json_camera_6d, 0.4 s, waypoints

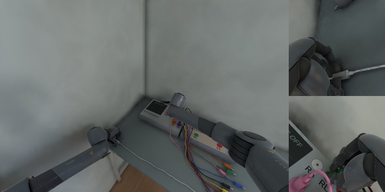R 221 87 860, 10 71 69, 33 -68 65, 1, tips 17 39 122, 24 58 125, 6 55 124, -14 43 56. L -175 277 737, 0 79 61, -25 59 -77, 0, tips 16 -34 107, 25 -57 109, 6 -45 65, -14 -43 57. Base. Camera 669, 0 -80 -60
{"right": {"position": [0.221, 0.087, 0.860], "rotation": [-0.941, -0.162, 0.298, 0.325, -0.682, 0.655], "gripper": 0.001, "thumb": [0.017, 0.039, 0.122], "index": [0.024, 0.058, 0.125], "middle": [0.006, 0.055, 0.124], "ring": [-0.014, 0.043, 0.056]}, "left": {"position": [-0.175, 0.277, 0.737], "rotation": [0.969, 0.149, -0.198, -0.248, 0.589, -0.769], "gripper": 0.000, "thumb": [0.016, -0.034, 0.107], "index": [0.025, -0.057, 0.109], "middle": [0.006, -0.045, 0.065], "ring": [-0.014, -0.043, 0.057]}, "base": [0.000, 0.000, 0.000]}

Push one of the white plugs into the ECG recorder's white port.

{"right": {"position": [0.223, 0.085, 0.858], "rotation": [-0.941, -0.162, 0.298, 0.327, -0.671, 0.665], "gripper": 0.005, "thumb": [0.017, 0.037, 0.123], "index": [0.025, 0.061, 0.125], "middle": [0.006, 0.058, 0.125], "ring": [-0.013, 0.043, 0.056]}, "left": {"position": [-0.146, 0.234, 0.714], "rotation": [0.969, 0.149, -0.198, -0.248, 0.586, -0.771], "gripper": 0.000, "thumb": [0.018, -0.045, 0.102], "index": [0.024, -0.046, 0.103], "middle": [0.006, -0.045, 0.064], "ring": [-0.013, -0.043, 0.057]}, "base": [0.000, 0.000, 0.000]}
